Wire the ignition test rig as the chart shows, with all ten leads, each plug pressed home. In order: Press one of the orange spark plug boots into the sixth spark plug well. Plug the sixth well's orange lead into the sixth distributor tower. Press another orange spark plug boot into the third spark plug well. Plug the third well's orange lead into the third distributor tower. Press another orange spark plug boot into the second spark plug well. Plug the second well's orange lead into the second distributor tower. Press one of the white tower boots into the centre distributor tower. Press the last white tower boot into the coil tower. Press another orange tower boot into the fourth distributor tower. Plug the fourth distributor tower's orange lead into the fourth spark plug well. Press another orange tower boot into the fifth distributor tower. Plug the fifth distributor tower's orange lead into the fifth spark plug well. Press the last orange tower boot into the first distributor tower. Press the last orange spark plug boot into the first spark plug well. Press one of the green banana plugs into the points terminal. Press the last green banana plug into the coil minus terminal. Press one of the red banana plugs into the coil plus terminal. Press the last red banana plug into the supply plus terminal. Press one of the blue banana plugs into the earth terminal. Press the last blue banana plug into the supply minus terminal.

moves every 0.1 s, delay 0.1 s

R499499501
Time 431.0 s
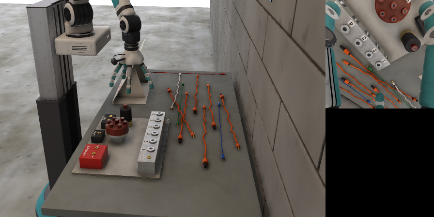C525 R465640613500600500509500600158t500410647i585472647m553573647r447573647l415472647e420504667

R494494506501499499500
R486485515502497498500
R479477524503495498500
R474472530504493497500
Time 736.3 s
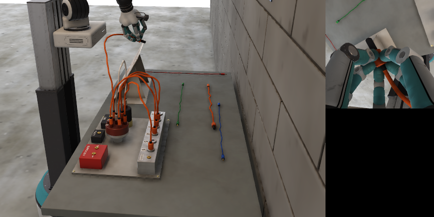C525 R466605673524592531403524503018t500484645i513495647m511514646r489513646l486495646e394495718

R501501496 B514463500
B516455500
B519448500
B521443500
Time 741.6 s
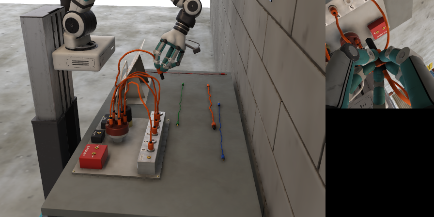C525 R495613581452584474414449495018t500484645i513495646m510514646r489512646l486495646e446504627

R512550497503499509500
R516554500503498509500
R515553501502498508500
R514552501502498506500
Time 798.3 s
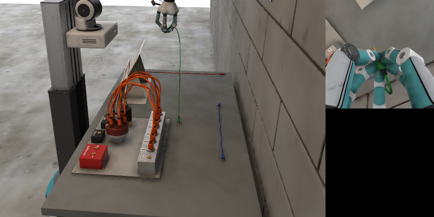C525 R501604713493599509600507503012t500486644i512497645m510511643r491510643l490497646e418496727

R487468472495482495500l531511473
R488468472495482495500
R487468472496482495500
R487468473496483495500t500506497r521485482
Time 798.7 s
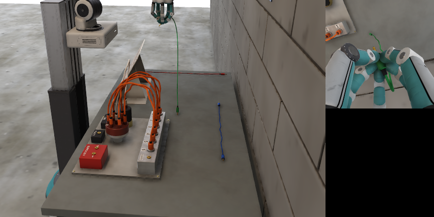C525 R496590701500600501596500529012t500486644i512497645m510511643r492510643l490498646e406494729

R488470474495484495500
R489473476496485496500
R490476478497486497500
R492479481497488497500t500505497m479486483
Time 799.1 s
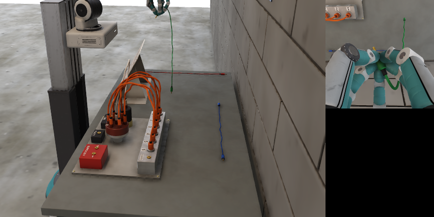C525 R491578690507600496586496551012t500485644i512497645m510511643r492510643l490498646e397493732

R492483484497491497500
R492488487498494498500
R491495489499496498500l531511472
R492514490500499498500
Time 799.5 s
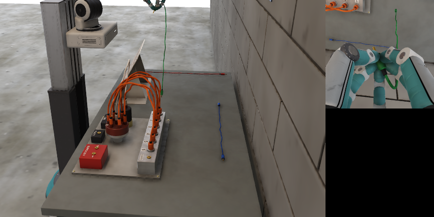C525 R488571684512599494578494562012t500485644i512497645m510511643r492510643l490497646e393494734

R491534490500502498500
R487544485501505496500t500505498r522485482
R482545480503507495500
R477543477503507494500
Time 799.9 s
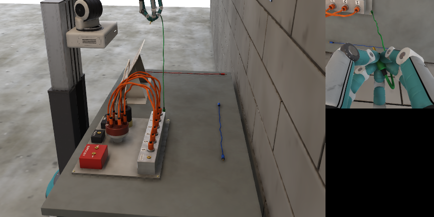C525 R483588677517598496581488557012t500485644i512497645m510511643r492510643l490498646e393494735

R474542477503507494500
R471541479503507494500m478486484
R469540480502508494500
R467539481502508494500i472509478
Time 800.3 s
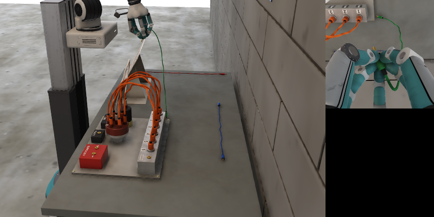C525 R471606668526597498585478547012t500485644i512497645m510511643r492510643l490498646e397493733

R466538482503507495500t500504498m478486483
R465537482503507495500r522486482
R464537483502507495500
R463537484502507495500
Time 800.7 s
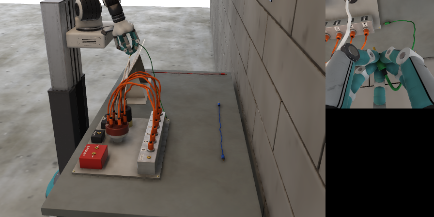C525 R458621661533594500587469538012t500485644i512497645m510511643r492510643l490498646e400493728

R463537484503507495500l532511472
R463537483503507495500
R464536483502507495500l532511471
R465536482502508495500m478487483
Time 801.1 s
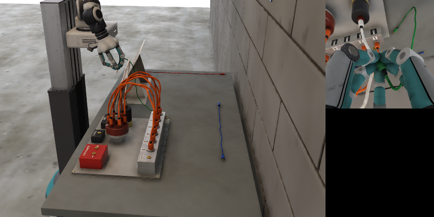C525 R442637654541591500588460527012t500485644i512497645m510511643r492511643l490498646e404496712

R465536480503508495500
R467536477503507494500
R469536474502507494500m478487484
R473535471502507495500
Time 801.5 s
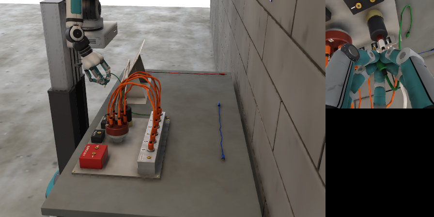C525 R428653644549587500586451516012t500485644i512497645m510511643r492511643l490498646e399504689

R477531470502507496500t501504498
R487519481t501504498
R496506494500502499500t501504498
Rt501504498
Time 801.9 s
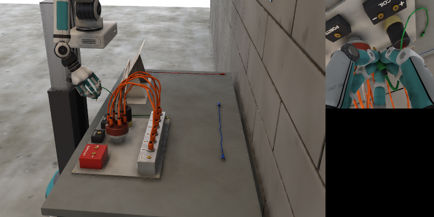C525 R420664634554584498584446508012t500485644i512497645m510511643r492511643l490498646e391516672

Rt501504498
R501499501500500501500t501504498m477487483
Rt501504498
Rt501504498m477487484
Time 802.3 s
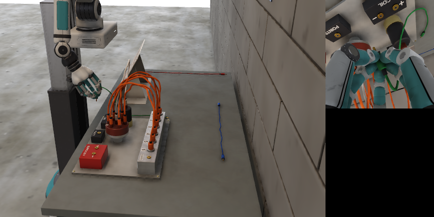C525 R420664634554584498584447507012t500485644i512497645m510511643r492510643l490498646e391516672

R500500500t501504498m478488484
R498508485501502498500t501504498
R496519466502505495500t501504498m477487483
R497525455503507494500t501504498
